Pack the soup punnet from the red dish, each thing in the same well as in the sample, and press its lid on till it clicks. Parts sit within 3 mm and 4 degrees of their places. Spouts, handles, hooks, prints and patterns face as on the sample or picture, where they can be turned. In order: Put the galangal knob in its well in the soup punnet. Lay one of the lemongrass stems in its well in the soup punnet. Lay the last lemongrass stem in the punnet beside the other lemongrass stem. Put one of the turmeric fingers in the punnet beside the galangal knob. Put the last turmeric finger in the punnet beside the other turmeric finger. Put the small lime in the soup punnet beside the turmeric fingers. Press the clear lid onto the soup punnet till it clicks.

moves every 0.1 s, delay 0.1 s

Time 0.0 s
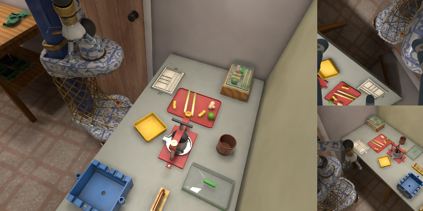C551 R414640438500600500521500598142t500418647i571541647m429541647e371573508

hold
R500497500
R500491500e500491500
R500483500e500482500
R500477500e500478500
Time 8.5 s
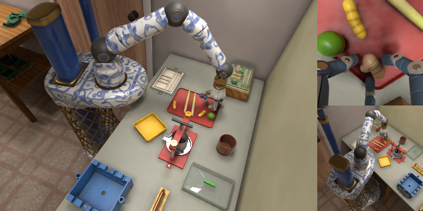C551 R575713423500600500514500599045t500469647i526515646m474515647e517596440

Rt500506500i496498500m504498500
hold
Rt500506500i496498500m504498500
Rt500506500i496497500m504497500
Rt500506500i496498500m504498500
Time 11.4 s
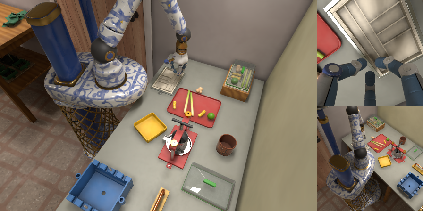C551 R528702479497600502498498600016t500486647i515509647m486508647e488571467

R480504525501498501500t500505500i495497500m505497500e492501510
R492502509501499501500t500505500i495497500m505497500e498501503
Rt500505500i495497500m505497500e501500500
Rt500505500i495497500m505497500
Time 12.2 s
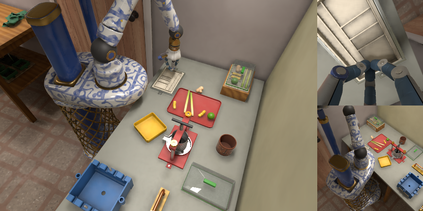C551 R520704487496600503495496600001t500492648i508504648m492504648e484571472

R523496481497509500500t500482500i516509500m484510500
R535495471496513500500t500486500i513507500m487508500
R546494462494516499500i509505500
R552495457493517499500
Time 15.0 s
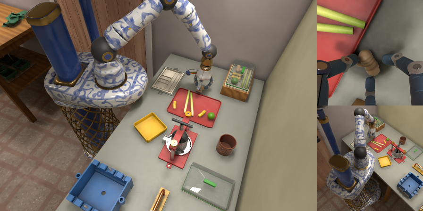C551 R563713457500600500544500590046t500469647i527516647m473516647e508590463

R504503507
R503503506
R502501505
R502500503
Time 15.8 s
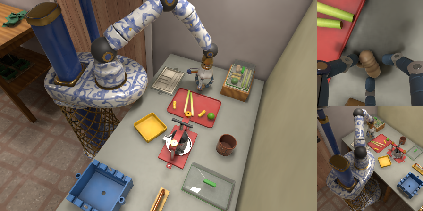C551 R565714461500600500544500590046t500469647i527516647m473516647e509593465

hold
R498500497503505501500
R497501495506510503500
R497501494506511503500
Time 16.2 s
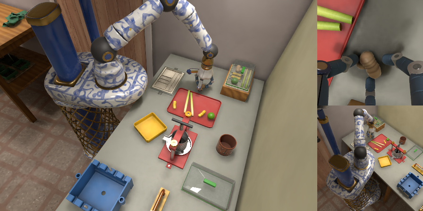C551 R564715460499600503549498587046t500469647i527516647m473516647e509593465

R498500495505510503500
hold
hold
R499500500501500500500
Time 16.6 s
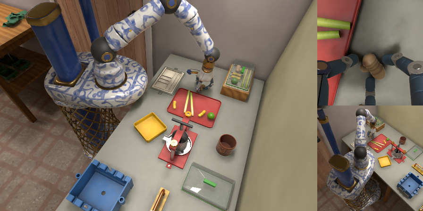C551 R564715459496600509558495581046t500469647i527516647m473516647e511593460

hold
hold
hold
Rt500503500i497498500m503498500
Rt500505500i495497500m504497500
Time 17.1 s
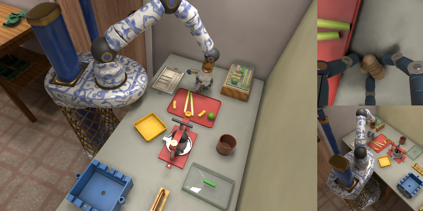C551 R563715459496599510558494581046t500469647i527516647m473516647e511593459

Rt500505500m504497500
Rt500505500i495497500m505497500
Rt500505500i495497500m505497500
Rt500505500i495497500m505497500
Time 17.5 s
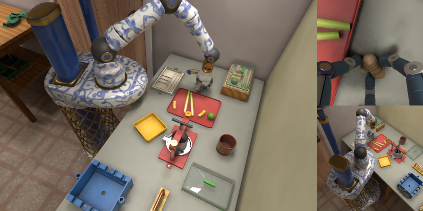C551 R563715459496599510558494581034t500475647i522513647m478513647e511593459

Rt500501499i498499499m501499499
Rt500503498i494496497m505498498
Rt500505498i491495496m507497497
Ri492495496m507498497
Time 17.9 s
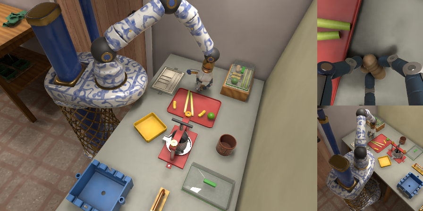C551 R563715459496599510558494581031t500477646i521512647m480511647e511593459

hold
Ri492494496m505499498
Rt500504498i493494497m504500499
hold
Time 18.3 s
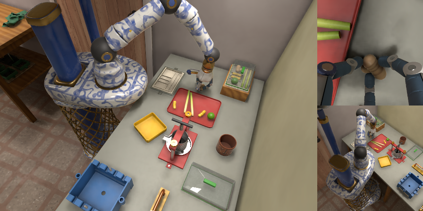C551 R563715459496599510558494581028t500478646i521512647m482509645e511593459

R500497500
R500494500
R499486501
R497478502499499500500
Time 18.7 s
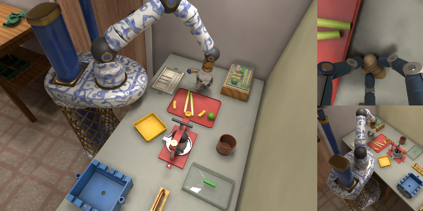C551 R563713459496599510559494581028t500478646i521512647m482510646e511592459

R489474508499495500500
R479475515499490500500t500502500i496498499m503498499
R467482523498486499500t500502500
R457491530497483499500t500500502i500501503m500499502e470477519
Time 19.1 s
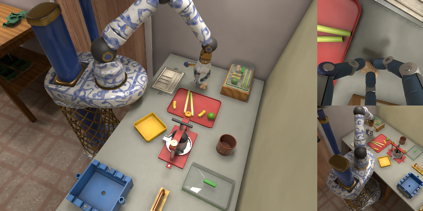C551 R557702463496600508550495587017t500482645i514507644m486509644e504583461

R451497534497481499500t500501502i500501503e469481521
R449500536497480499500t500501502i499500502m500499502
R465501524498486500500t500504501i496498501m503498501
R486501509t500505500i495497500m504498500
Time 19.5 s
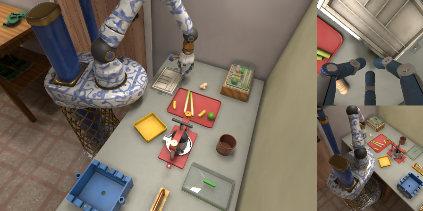C551 R536701478497600503524498597016t500483647i513507647m486508647e491574469

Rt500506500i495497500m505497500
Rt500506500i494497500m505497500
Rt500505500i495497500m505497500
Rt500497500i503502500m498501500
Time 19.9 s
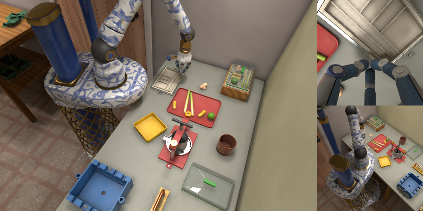C551 R535702478497600502522499597004t500490647i508504647m491505647e489573470

R501500499t500490500i509506499m492505500
R504499498500501500500t500485500i514508499m487508500
R511499494501503500500t500483500i517510500m484509500
R519499490502505501500t500487500m487507500
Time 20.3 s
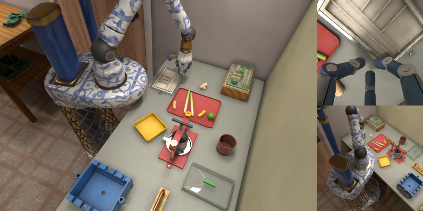C551 R536701478496600502523498597023t500480647i516509646m484510647e490574470

R526499486503506502500
R532499483503507502500i504502500
R535500482503507502500
R535500481504507502500
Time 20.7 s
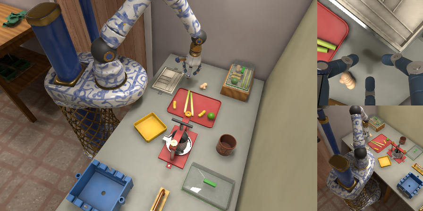C551 R546701473494600506531496595045t500470647i526515647m474515647e496577465

R535501481504507502500e522518487
R534501482503507502500
R529502485502507502500
R522502488502506501500
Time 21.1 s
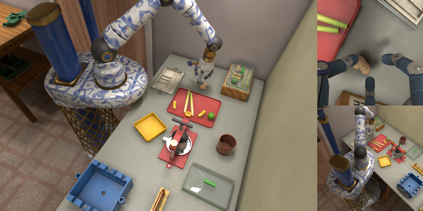C551 R563701464491599512543493590046t500469647i527515647m473515647e506585459

R513501492
R507500497501502500500
hold
hold
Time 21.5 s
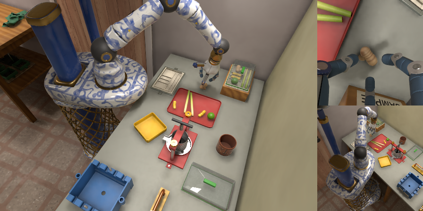C551 R568702461490598515547491588046t500469647i527515647m473515647e510589456

hold
R500504500
R500508499
R500513499
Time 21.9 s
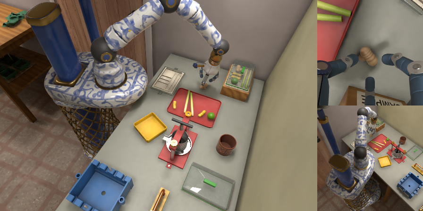C551 R568703461491598515547491588046t500469647i527515647m473515647e511590456

R500517499
R500519499
R500517499
R499515500
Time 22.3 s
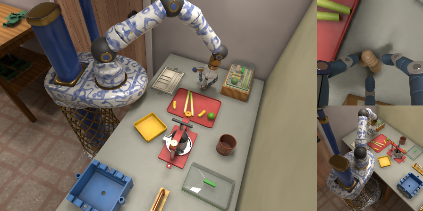C551 R568710461490598515547491588046t500469647i527515647m473515647e513594456

R500512500
R500508500
R500504500
R500502500
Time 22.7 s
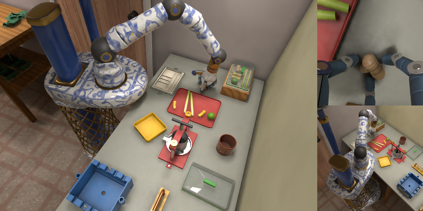C551 R568715461490598515547491588046t500469647i527515647m473515647e515597455

hold
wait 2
Rt500506500i495497500m505497500
hold
Rt500506500i495497500m505497500
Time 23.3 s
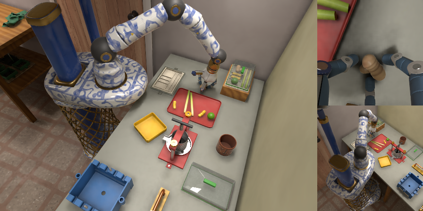C551 R568716461491598515547491588046t500469647i527515647m473515647e515598455

Rt500506500i495497500m505497500
Rt500506500i495497500m505497500
Rt500501500i499500500m505497500
Rt500503499i495497498m503499499
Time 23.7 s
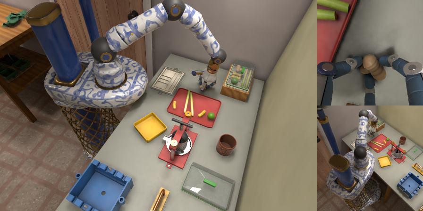C551 R568716461491598515547491588032t500477647i522513648m479511647e515598455

Rt500504498i493495497m504499498
Rt500505498
Ri494495497
hold
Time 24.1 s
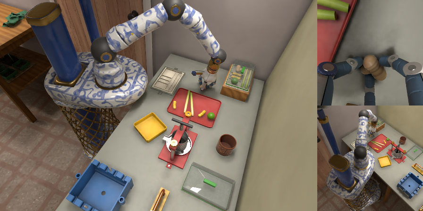C551 R568716461491598515547491588030t500478647i522513647m481510647e515598455

Rm503500499
hold
R500498500
R500497500
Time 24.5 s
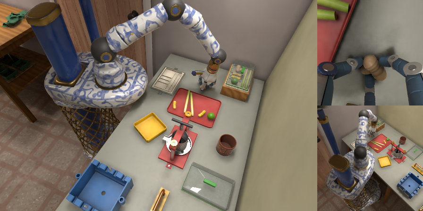C551 R568716461491598515547491588030t500478647i521513647m481510646e515598455

R500494500
R500490500
R500490500
R499493500
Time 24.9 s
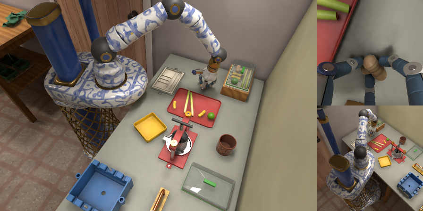C551 R568713461491598515547491588030t500478647i522513647m481510646e514596455

R500496500i495494497m503501499e498499504
R500498500
hold
hold
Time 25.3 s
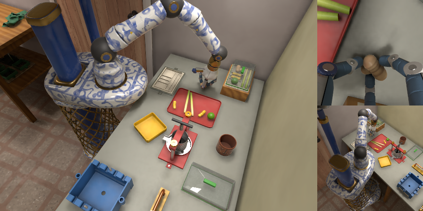C551 R568711461491598515547491588030t500478647i522513647m481511646e514595456

R500498500
R500495500
R499489500
R496484502500499500500
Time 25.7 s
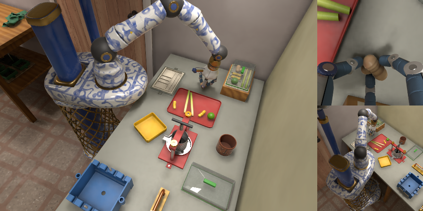C551 R568711461491598515547491588030t500478647i522512647m482511646e513595456

R487481507499496499500
R477481514498492499500
R463487522497489498500
R452493528497486498500
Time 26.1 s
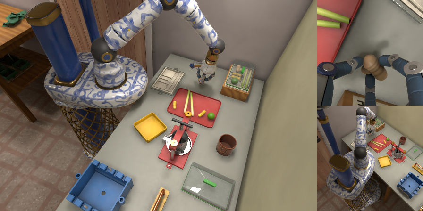C551 R563703464491599513542492591030t500478647i522512647m482511646e508586458

R446497531496485498500
R444500532495485499500e467481525
R444503533495485499500e467486526
R445505532496485499500e469489524
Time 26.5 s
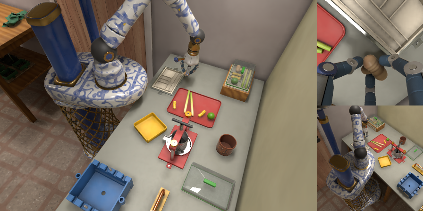C551 R541701477493600505521496598030t500478647i522512647m482511646e494576467

R453506527496486500500i494495498m501501500
R464505521497489500500
R478504513498493500500
R490502506499496501500
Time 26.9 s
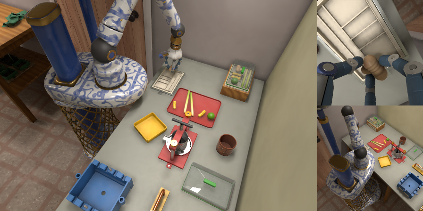C551 R520704489494600499501502600030t500478647i522512647m481511646e482572476

R497501502
hold
hold
R499503500500501500500
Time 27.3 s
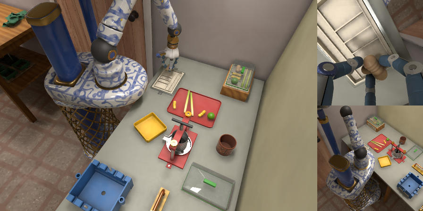C551 R517704490494600497497503600030t500478647i522513647m481511646e481572477

R499508501500502500500
R499513501499502500500
R499515501499502499500
R499515501
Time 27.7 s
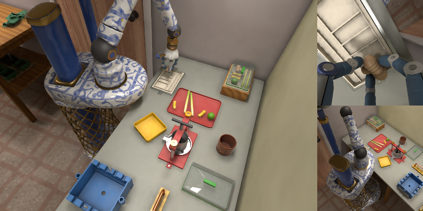C551 R517708490494600497499503600030t500478647i522513647m481511646e483575479

R499513500500501500500
R500509499
R500505500
hold
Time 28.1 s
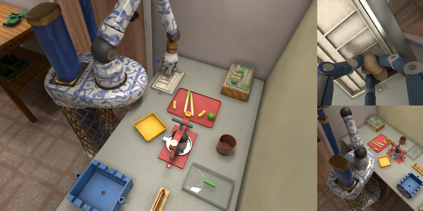C551 R517713491494600496501504600030t500478647i522513647m481511646e485578481

hold
R500500500
hold
Rt500503499i495496498m501500500
Rt500501500i498499500
Rt500499500i501500500m499500500
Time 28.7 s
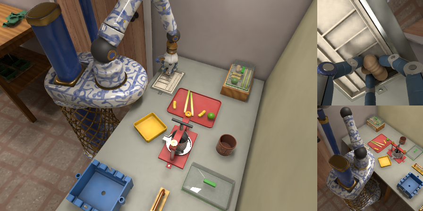C551 R517714491494600497501504600030t500478647i522513647m481511646e486579481

Rt500498500i501500500m499501500
Rt500498500i502501500m498501500
Rt500498500m498502500
Rt500498500i502501500
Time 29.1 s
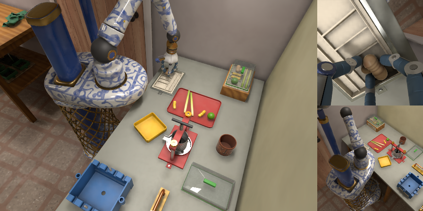C551 R517714491494600497501504600034t500476647i524514648m480512647e486579481

Rt500498500i501500500m498501500
hold
hold
Rt500499500
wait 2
R501500499t500498500
R502500498
R502499498i499500500
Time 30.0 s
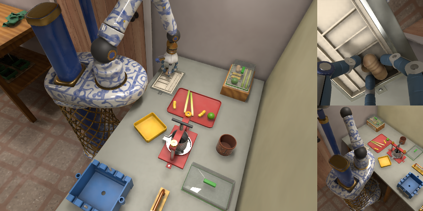C551 R517714491494600497501504600037t500474647i525514647m478513647e486579481

R502499499
hold
R500500500t500501500i498499499
R499499500
